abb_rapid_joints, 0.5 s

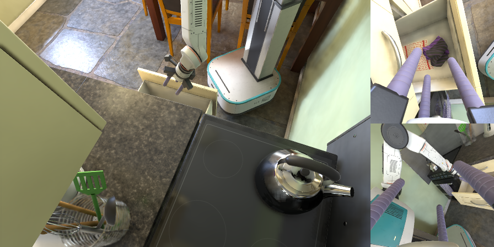R joints 159 83 21 138 14 -40 89, 423 -91 1194, 10 99 -7, 99 -9 14, 116. L joints 124 -8 -21 111 -85 45 -164, 615 287 828, 41 -25 -88, -73 -66 -15, 65. Torso joints 744. Camera 700 884 1633, -7 -43 -90, -92 37 -11
T_ROB_R: MoveAbsJ [159.1,83.3,20.9,137.6,14.4,-39.6,89.1], vmax, fine, tool0;
T_ROB_R: g_MoveTo 116.0;
T_ROB_L: MoveAbsJ [124.3,-8.5,-21.3,111.5,-84.8,45.0,-164.3], vmax, fine, tool0;
T_ROB_L: g_MoveTo 65.4;
Set_torso [743.6];

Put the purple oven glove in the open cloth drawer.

T_ROB_R: MoveAbsJ [158.8,83.1,21.0,137.5,14.5,-39.6,88.8], vmax, fine, tool0;
T_ROB_L: MoveAbsJ [137.9,-8.4,-19.5,120.6,-93.0,42.2,-158.0], vmax, fine, tool0;
Set_torso [744.7];
